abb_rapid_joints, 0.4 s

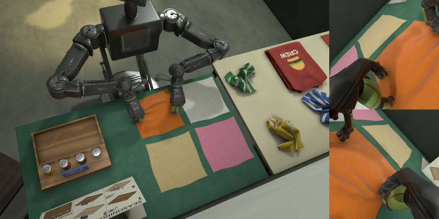R joints 91 44 -97 126 51 -73 77, 442 -102 14, 0 0 -100, 98 22 0, 0, tips 15 47 121, 21 55 124, 3 52 123, -10 43 56, -22 42 51. L joints 82 43 -86 125 48 -79 73, 447 97 17, 1 0 -100, -98 21 -1, 49, tips 15 -15 124, 24 -78 125, 7 -79 125, -10 -41 66, -21 -39 59. Torso joints 280. Base. Camera 946 -298 1216, -37 26 -89, 37 92 11
T_ROB_R: MoveAbsJ [90.9,44.1,-97.3,125.8,50.5,-73.0,76.7], vmax, fine, tool0;
T_ROB_R: g_MoveTo 0.0;
T_ROB_R: Set_thumb [15.1,47.3,121.2];
T_ROB_R: Set_index [20.8,55.2,124.4];
T_ROB_R: Set_middle [3.0,52.4,123.3];
T_ROB_R: Set_ring [-10.0,42.8,55.6];
T_ROB_R: Set_little [-21.7,41.5,51.2];
T_ROB_L: MoveAbsJ [81.9,42.7,-86.4,124.8,48.4,-79.5,72.7], vmax, fine, tool0;
T_ROB_L: g_MoveTo 48.9;
T_ROB_L: Set_thumb [14.6,-14.7,124.3];
T_ROB_L: Set_index [23.7,-78.4,125.3];
T_ROB_L: Set_middle [6.7,-78.8,125.3];
T_ROB_L: Set_ring [-9.6,-40.5,65.8];
T_ROB_L: Set_little [-21.5,-39.2,59.2];
Set_torso [280.3];
Set_base [0.0,0.0,0.0];

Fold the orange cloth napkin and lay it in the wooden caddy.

T_ROB_R: MoveAbsJ [90.6,44.1,-97.6,125.6,50.3,-73.0,76.8], vmax, fine, tool0;
T_ROB_R: Set_thumb [19.8,72.0,106.5];
T_ROB_R: Set_index [19.8,39.5,117.4];
T_ROB_R: Set_middle [5.3,40.3,116.1];
T_ROB_R: Set_ring [-10.1,43.1,55.4];
T_ROB_R: Set_little [-21.3,41.5,51.6];
T_ROB_L: MoveAbsJ [82.1,42.2,-86.2,123.6,50.2,-79.5,71.9], vmax, fine, tool0;
T_ROB_L: g_MoveTo 34.9;
T_ROB_L: Set_thumb [15.7,-26.7,123.3];
T_ROB_L: Set_index [22.7,-72.4,125.3];
T_ROB_L: Set_middle [5.7,-72.8,124.3];
T_ROB_L: Set_ring [-9.6,-40.5,63.8];
T_ROB_L: Set_little [-21.4,-39.3,59.1];
Set_base [0.1,-0.2,0.0];
